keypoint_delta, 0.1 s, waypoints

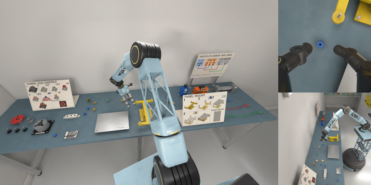R -111 794 794, 29 95 15, 36 3 -93, 41, tips 0 -36 176, 30 121 160, 0 28 178, -30 121 160. Base. Camera 928, 0 67 74, 100 0 0

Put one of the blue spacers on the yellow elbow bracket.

R478539486491493516517491545t500504499i500503497m500495498r500503497
